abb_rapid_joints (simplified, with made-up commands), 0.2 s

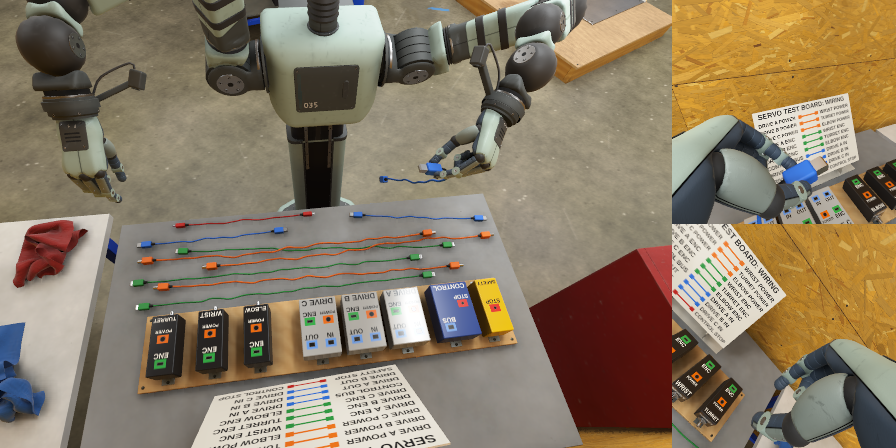R joints 170 -8 -56 107 -52 -33 -7, 426 -371 1302, 0 0 -100, 100 0 0, 16, tips 13 19 105, 13 59 106, 5 37 62, -8 34 56. L joints 158 62 56 117 40 -23 3, 459 144 1326, -1 -75 -66, -100 1 1, 6, tips 13 -26 104, 13 -52 105, 5 -38 52, -8 -36 47. Torso joints 817. Base. Camera 796 -88 1778, -48 10 -87, 13 99 4
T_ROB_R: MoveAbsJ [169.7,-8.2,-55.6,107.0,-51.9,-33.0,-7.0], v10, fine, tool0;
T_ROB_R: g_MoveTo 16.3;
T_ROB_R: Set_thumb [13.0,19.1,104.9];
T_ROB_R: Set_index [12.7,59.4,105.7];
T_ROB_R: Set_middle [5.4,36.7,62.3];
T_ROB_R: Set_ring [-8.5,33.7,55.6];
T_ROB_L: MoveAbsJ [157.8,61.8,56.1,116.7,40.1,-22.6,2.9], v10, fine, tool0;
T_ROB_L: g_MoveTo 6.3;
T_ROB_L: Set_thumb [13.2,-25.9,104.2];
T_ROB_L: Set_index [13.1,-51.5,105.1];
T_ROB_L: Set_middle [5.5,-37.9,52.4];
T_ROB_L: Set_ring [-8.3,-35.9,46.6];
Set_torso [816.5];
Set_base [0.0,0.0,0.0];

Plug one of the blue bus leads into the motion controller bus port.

T_ROB_R: MoveAbsJ [170.0,-7.9,-56.0,107.3,-52.1,-33.1,-7.5], v20, fine, tool0;
T_ROB_R: g_MoveTo 15.9;
T_ROB_R: Set_index [12.6,59.2,105.7];
T_ROB_R: Set_middle [5.3,36.7,61.7];
T_ROB_R: Set_ring [-7.7,33.8,55.7];
T_ROB_L: MoveAbsJ [158.2,61.7,56.4,117.2,40.2,-22.4,3.4], v20, fine, tool0;
T_ROB_L: g_MoveTo 0.0;
T_ROB_L: Set_thumb [14.3,-36.6,101.1];
T_ROB_L: Set_index [15.0,-41.8,101.8];
T_ROB_L: Set_middle [5.5,-37.9,52.3];
T_ROB_L: Set_ring [-8.3,-36.0,46.5];
Set_base [0.3,0.4,0.0];
